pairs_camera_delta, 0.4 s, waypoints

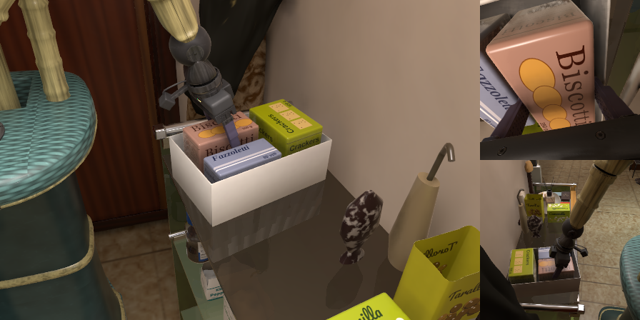R -35 -61 930, 25 67 70, -53 -51 68, 79. Camera 1458, 2 -81 -59

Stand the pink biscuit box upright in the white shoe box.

position x=-1 y=+13 z=+9 grip=-3
